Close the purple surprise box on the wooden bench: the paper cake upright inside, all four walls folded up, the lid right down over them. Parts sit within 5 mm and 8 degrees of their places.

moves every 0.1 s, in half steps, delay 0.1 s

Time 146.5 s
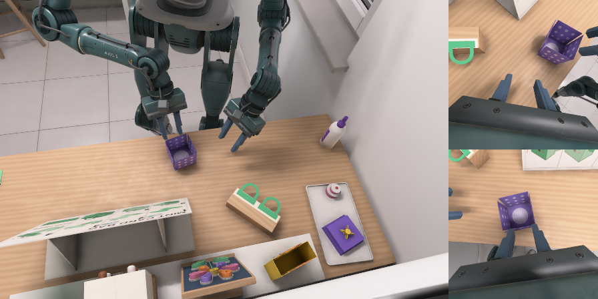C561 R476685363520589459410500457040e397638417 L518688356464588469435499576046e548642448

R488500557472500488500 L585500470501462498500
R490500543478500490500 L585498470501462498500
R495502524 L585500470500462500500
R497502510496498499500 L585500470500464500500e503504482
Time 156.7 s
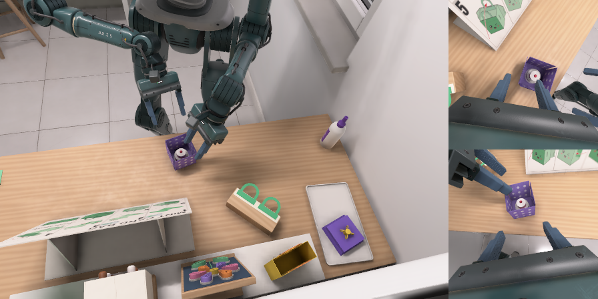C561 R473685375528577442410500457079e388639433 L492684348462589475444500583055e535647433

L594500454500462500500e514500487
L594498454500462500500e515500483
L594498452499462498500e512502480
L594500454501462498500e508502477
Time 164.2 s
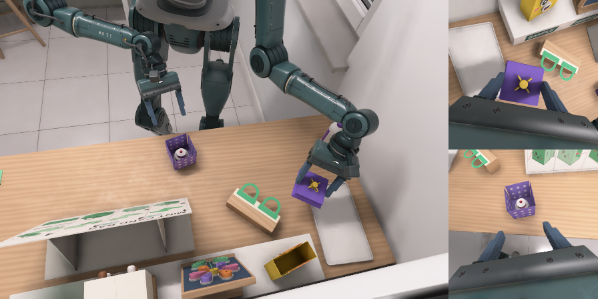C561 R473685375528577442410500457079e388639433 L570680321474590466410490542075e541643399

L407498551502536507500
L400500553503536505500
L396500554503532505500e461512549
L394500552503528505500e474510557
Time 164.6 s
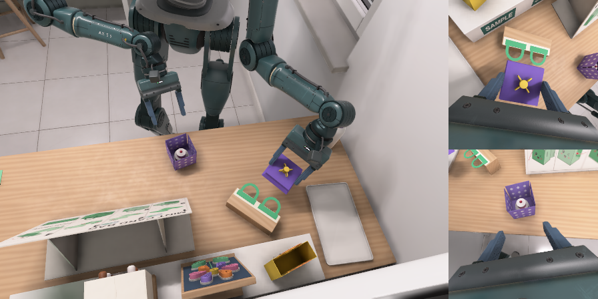C561 R473685375528577442410500457079e388639433 L550679332463590476424486564075e534646407

L393500547501526504500e487508561
L392502547501524504500e497506562
L392502547501524504500e507504558
L393500547501524504500e509500550
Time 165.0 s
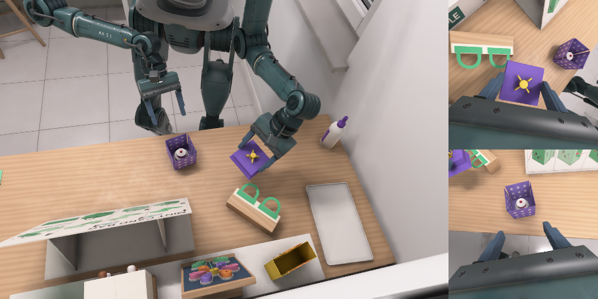C561 R473685375528577442410500457079e388639433 L528680342457589484437484576075e531647420

L395500548501526504500e513498541
L393502547503526505500e499498533
L405502542501522502500e487498523
L422500534501518502500e500500516
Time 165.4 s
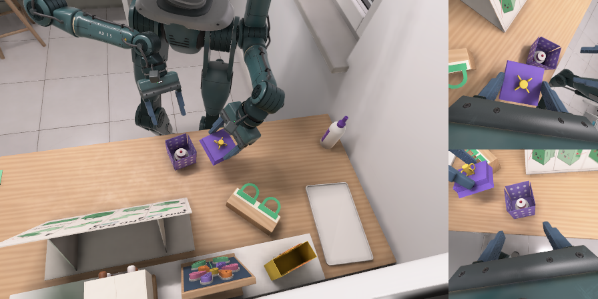C561 R473685375528577442410500457079e388639433 L506680352453588493453482586075e532647429

L450500521e514500508
L481500509499504502500
hold
hold
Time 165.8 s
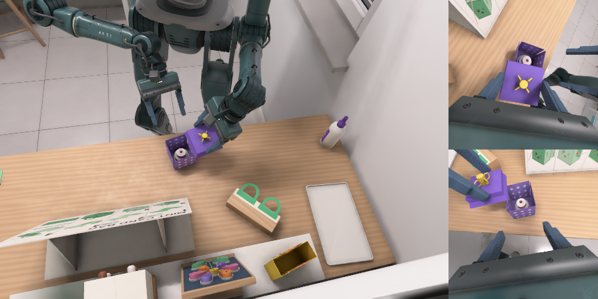C561 R473685375528577442410500457079e388639433 L497680356452588496458482589075e533647432

hold
L473504492502502501500
L444506484
L425508479500504500500e484502469
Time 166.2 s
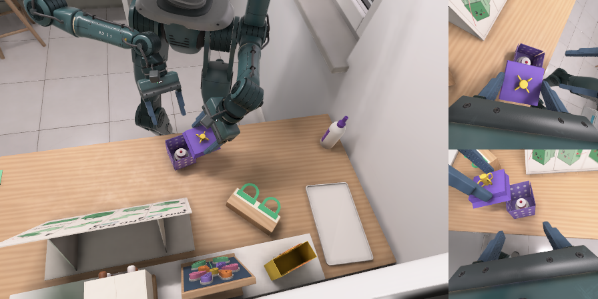C561 R473685375528577442410500457079e388639433 L494680355451587497459481589075e532647431

L426510482e494502469
L450518494e496500486
L473524507498500499500e496500507
L491520510494500498500e508500517
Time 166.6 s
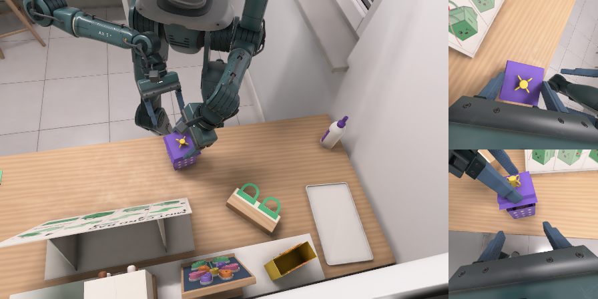C561 R473685375528577442410500457079e388639433 L481683353452588497460481590075e529647425

L496510507489500495500e516500517
L499506502487500494500
L499506502485500494500
L499506502485500494500
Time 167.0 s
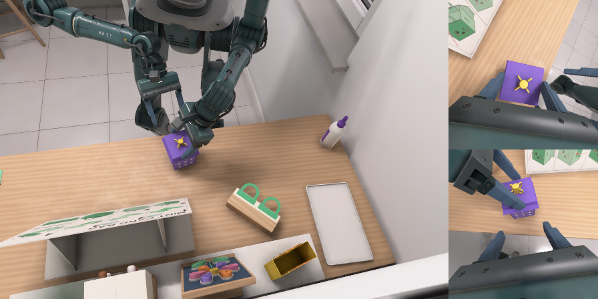C561 R473685375528577442410500457079e388639433 L480686354455589491460489591075e531647429

L499504502487500494500
L500510500489500495500
L499518502
L499524502496500499500
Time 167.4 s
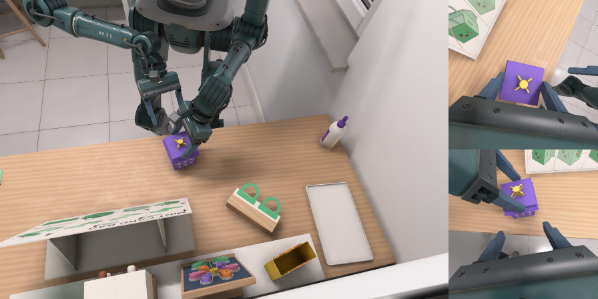C561 R473685375528577442410500457079e388639433 L480688354458589483460499592075e532647433

L500524500
L500516500
hold
hold
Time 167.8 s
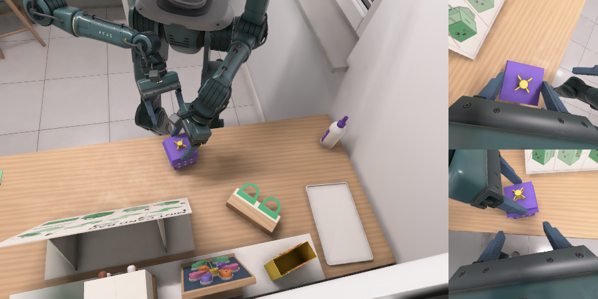C561 R473684375528577442410500457079e388639433 L480690354458589481460500592075e532647434

L504514501501500498516
hold
L502510501
hold
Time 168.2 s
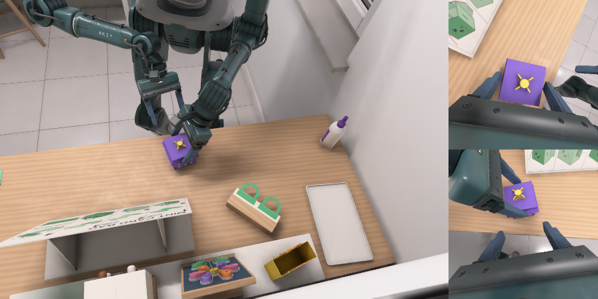C561 R473685375528577442410500457079e388639433 L480692354458589482460500592091e532647434

R500500500 L502484501
L508464502
L517446507
L529438514e520498503
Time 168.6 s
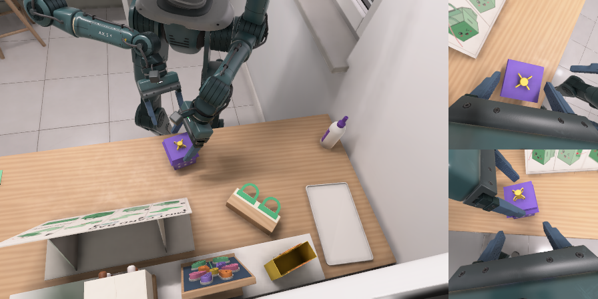C561 R473685375528577442410500457079e388639433 L481687355458589481460500591092e532647434

L543438518
L556442524
L558452524
L546464521
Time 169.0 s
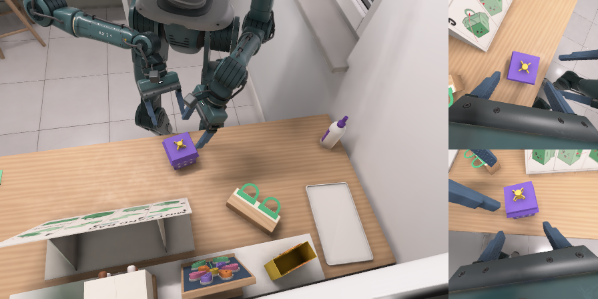C561 R473685375528577442410500457079e388639433 L491674359458589481460500591092e537646437

L529478514
L513490506
hold
hold
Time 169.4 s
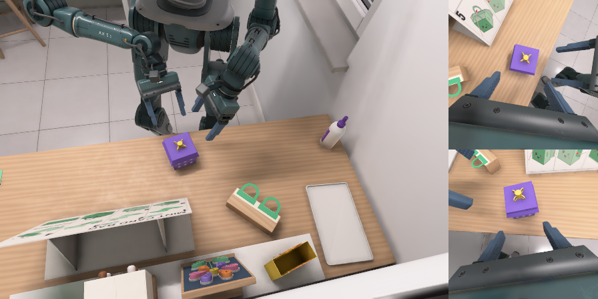C561 R473685375528577442410500457079e388639433 L496670361458589481460500592092e541646439

hold
hold
hold
hold
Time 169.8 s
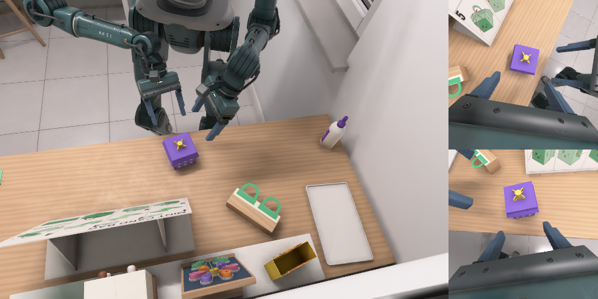C561 R473685375528577442410500457079e388639433 L496670361458589482460500592092e541646439

hold
hold
hold
hold
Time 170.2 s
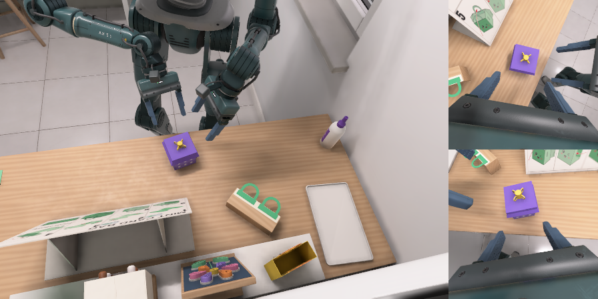C561 R473685375528577442410500457079e388639433 L496670361458589481460500592092e541646439

done
